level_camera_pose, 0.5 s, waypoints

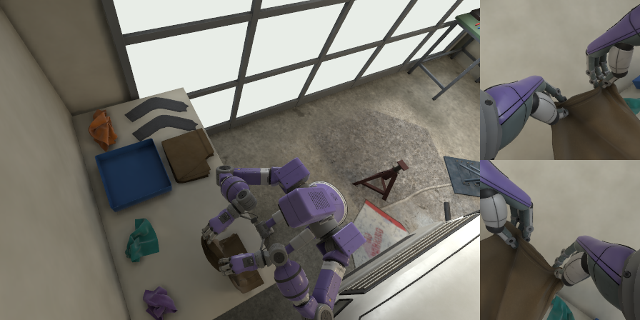R 43 1144 232, -42 81 -40, -65 -58 -49, 0, tips 17 46 121, 26 57 126, 3 53 124, -13 50 122. L 105 1139 130, -57 82 -11, 78 58 24, 0, tips 23 -44 123, 31 -58 126, 4 -53 124, -12 -51 121. Base. Camera 1469, 13 87 47, 99 -15 0
R511786308458581460435442451000t500500500i500500500m500500500r500500500 L526785283443582489578558524000t500500500i500500500m500500500r500500500 B500500500

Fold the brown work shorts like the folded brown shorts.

R511773308458581459435442451000t502526485i494479490m501491496 L526772283443581489578558524000t498469483i489521491m500505497
